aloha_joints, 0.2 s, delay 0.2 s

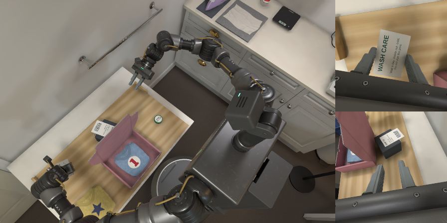R joints 71 29 -70 74 -60 20 -136, 610 -78 1081, 0 79 -61, 100 0 0, 30. L joints 49 51 -49 72 -68 -20 -109, 596 457 930, 31 -12 -94, -37 -93 0, 59. Torso joints 879. Base. Camera 171 371 2136, 18 -39 -91, -77 -62 11
[0.854, 0.889, -0.852, 1.252, -1.183, -0.356, -1.894, 0.54, 1.234, 0.510, -1.226, 1.298, -1.049, 0.357, -2.382, 0.27, 0.879, 0.000, 0.000, 0.000]

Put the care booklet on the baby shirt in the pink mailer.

[0.621, 1.166, -0.779, 1.589, -1.105, -0.270, -1.791, 0.50, 1.234, 0.511, -1.226, 1.298, -1.049, 0.358, -2.383, 0.27, 0.879, 0.000, 0.000, 0.000]
